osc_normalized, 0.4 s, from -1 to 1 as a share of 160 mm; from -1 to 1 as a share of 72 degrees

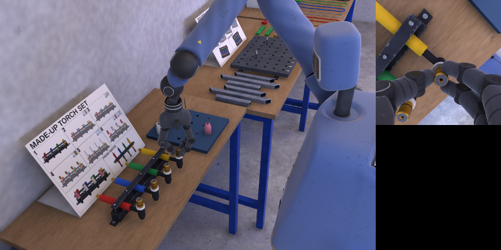R 577 37 88, 0 0 -100, -73 -69 0, 7, tips 0 -16 176, 15 14 178, -15 14 178. Base. Camera -79 963 998, 45 -68 -58, -86 -52 -5

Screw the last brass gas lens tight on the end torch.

[0.004, -0.015, 0.000, 0.005, 0.000, -0.572, 1.00, 0.000, 0.000, 0.000, 0.000, 0.000, 0.000, 0.000, 0.000, 0.000, 0.000, 0.000, 0.000]
